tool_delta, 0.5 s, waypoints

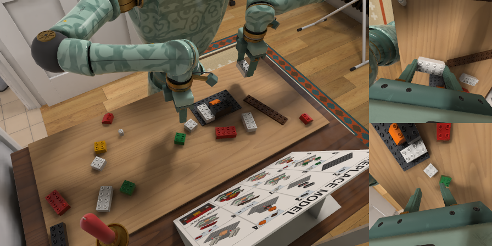R -10 594 452, 1 100 0, 26 0 -96, 46. L 212 592 649, 1 100 1, 34 0 -94, 62. Base. Camera 1470, 0 82 57, 100 0 0

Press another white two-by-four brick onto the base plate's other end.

R364535504500500534500 L416579504499499483490 B500500500
